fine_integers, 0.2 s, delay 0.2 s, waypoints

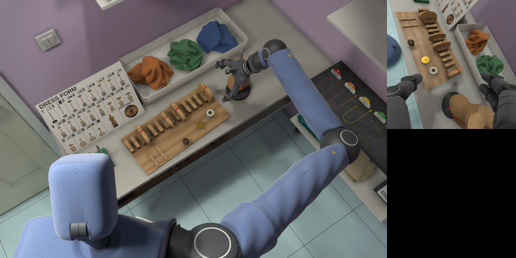R 896 -172 237, 10 56 -82, 92 27 29, 132, tips 0 -78 177, 15 77 178, -15 76 178. Base. Camera -58 -271 1668, 44 12 -89, 16 -99 -5
89581,-17234,23666,-15827,-22922,-7888,13184,0,-7779,17695,1517,7678,17802,-1517,7633,17847,0,0,0

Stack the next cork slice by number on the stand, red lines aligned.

91645,-13817,20985,-14760,-25153,-5319,13196,0,-7818,17650,1517,7674,17832,-1517,7655,17843,3,0,6
